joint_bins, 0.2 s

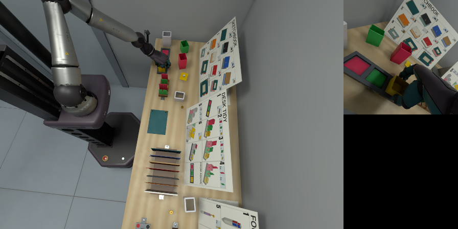R joints -92 56 -50 106 15 16 56, 425 344 42, 2 -1 -100, 99 -10 2, 39, tips 15 20 124, 24 74 125, 6 74 125, -10 43 56, -22 42 51. Torso joints 672. Base. Camera 481 -316 881, 1 36 -93, 100 1 1

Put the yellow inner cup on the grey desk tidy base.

128 128 128 128 128 128 128 69 126 114 130 129 135 129 128 135 130 128 128 128 128 128 128 128 128 128 128
